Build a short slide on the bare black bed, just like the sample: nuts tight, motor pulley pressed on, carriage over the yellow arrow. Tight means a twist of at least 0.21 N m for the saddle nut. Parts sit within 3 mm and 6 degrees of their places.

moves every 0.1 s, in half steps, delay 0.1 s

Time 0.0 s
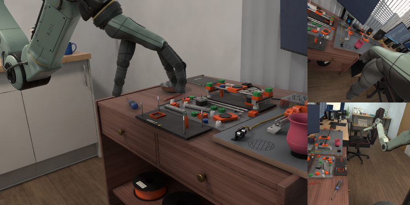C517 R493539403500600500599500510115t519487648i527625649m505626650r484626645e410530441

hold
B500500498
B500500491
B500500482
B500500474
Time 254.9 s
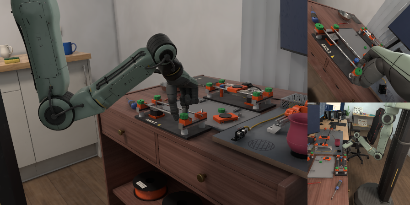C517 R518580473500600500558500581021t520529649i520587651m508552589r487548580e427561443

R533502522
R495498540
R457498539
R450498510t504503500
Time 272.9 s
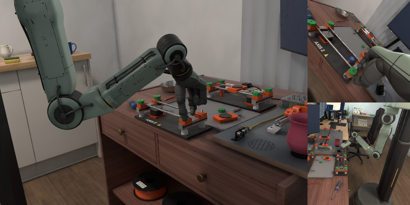C517 R524581474500600500559500581020t520529649i520584650m508552589r487548580e433561443

R457500531
R451500508
R466500479t506506499
R507502461t502502499
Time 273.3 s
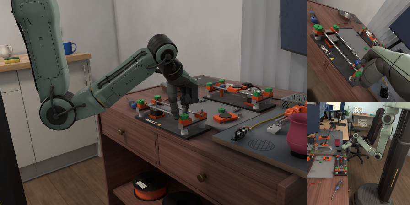C517 R517581476500600500558500581021t519528649i520584650m508552589r487548580e427561443

R543502461
R548500489t499499500
R530500523
R492498540
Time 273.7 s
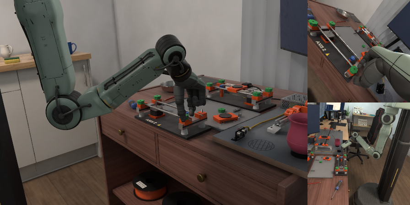C517 R524581472499600500558500581020t520529648i520584650m508552589r487548580e432561443

R459498540
R453500509
R467500478t505506500
R508500460t502502500
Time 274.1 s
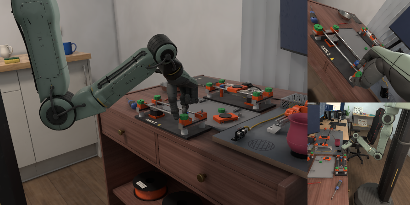C517 R517581476500600500558500581021t519528649i520584650m508552589r487548580e427561443

R540500459t500501500
R541502482
R524502504
R509498511
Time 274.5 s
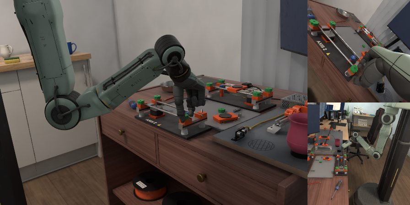C517 R523582471500600500558500581020t520529649i520584650m508552589r487548580e431561443

hold
hold
hold
R493500503501512498500
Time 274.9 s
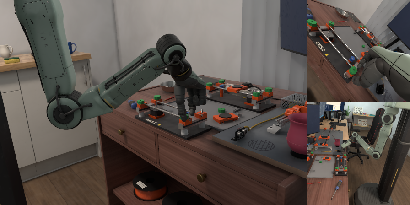C517 R523581472500600500559500581020t519529649i520584650m508552589r487548580e433561443

R486500507502524497500t500504499i500496499m500500499r500500499
R483500510504528498500t500501500i500499500m500500501r499500500
R484500509504526498500t500503500i500497500m499500500r500500499
R491500506502516497500t501505499i501494499m500500497r500500497
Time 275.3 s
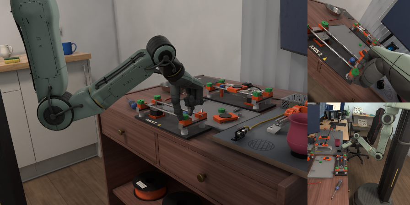C517 R521581474501600502571498570017t520531648i520582650m508552589r486548579e426561443

Rt500499500i500501500m500501500r501500500
Rr500500501
R500500500500500500500t500502500i500499500
Rt501514497i502486497m500500498r500500498
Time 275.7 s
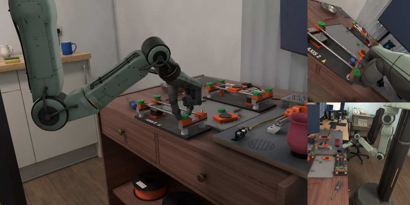C517 R520581474503600502575497567018t520531648i520582650m508553589r487548579e422561443

Rt502524493i503476493m500500496r500500496
Rt500500501i499501500m500500501r500500501
Rt501509498i501492498m500499500r500500501
Rt502519495i503482495m500500498r500501498
R500500500500502500500t503526491i504476492m500500496r500500496
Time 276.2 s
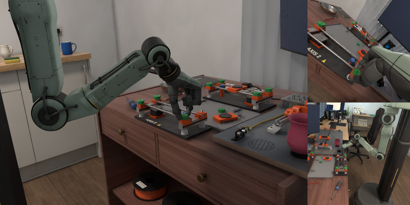C517 R520581474503600502575497567013t519534648i520578649m508553588r487548579e422561443

R500500500500516500500m500500496
R500502500500528500500t503527491i504476491m500500496r500500497
R500500500500534500500m500500496r500500497
R500500500500536500500m500500496r500501497
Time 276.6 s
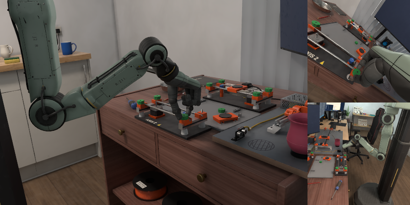C517 R520581474503600502581497558010t519535648i521577649m508553583r487549574e419561442

R500502500500536500500t505526491m500500496r500501497
R500502500500534500500
R500500500500534500500t506527492i503476492m500501497r500501497
R501500498498536499500
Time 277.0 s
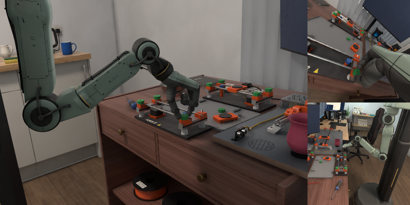C517 R520581474503600502594497534010t517535648i522577649m508553578r487550570e416561441

R501502498498536499500t507526491m500501498r500501498
R501502498500534500500
R501502498500534500500
R501502498499536502500
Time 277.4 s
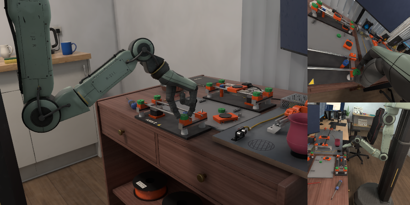C517 R520581475503600501600496509011t517535648i521577649m508554576r487551568e415561439

R500502500499536502500t508527491r500501499
R498502499500536500500
R499502497500536500500
R499502497499536502500
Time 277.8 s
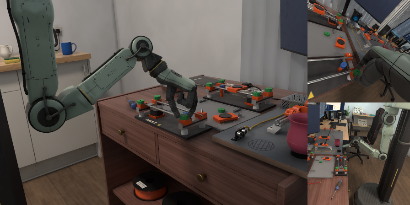C517 R520581475504600500598496482011t516535648i521577649m508554576r487552567e418561439

R499502497499536502500t511527491
R499502497499534502500
R498502499499522502500
R498502499
